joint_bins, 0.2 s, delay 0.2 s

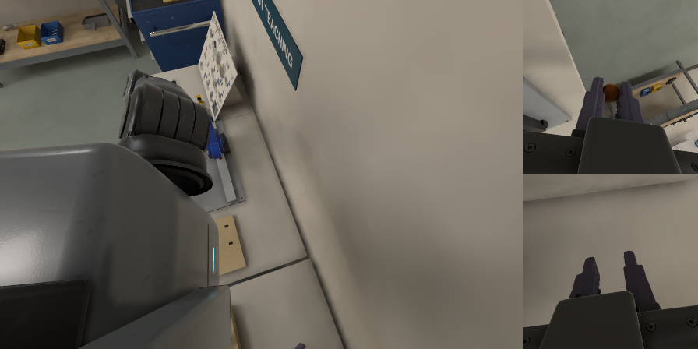R joints -18 62 -69 115 49 3 -150, 265 -213 901, 83 42 -37, -45 89 0, 30. L joints -39 52 -91 98 32 -73 -21, -343 367 823, -43 49 -76, -88 -6 47, 18. Torso joints 546. Base. Head 85 68. Camera 165 56 1653, 3 37 -93, 100 -9 0

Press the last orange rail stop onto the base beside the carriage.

128 128 128 128 128 128 128 83 125 160 131 137 122 174 142 1 128 128 128 128 128 128
